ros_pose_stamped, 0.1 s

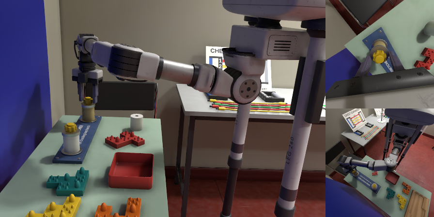R 692 -371 105, 0 0 -100, -85 53 0, 51. Base. Camera 723 830 477, -26 -91 -32, -96 26 5
pose: {position: {x: 0.6920, y: -0.3711, z: 0.1046}, orientation: {x: 0.485, y: -0.875, z: 0.001, w: 0.001}}
gripper: {position: 0.0507}
base: {forward: 0.0000, left: 0.0000, turn_left: 0.000}

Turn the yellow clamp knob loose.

pose: {position: {x: 0.6921, y: -0.3709, z: 0.1041}, orientation: {x: 0.258, y: -0.966, z: 0.003, w: 0.000}}
base: {forward: 0.0000, left: 0.0001, turn_left: 0.000}
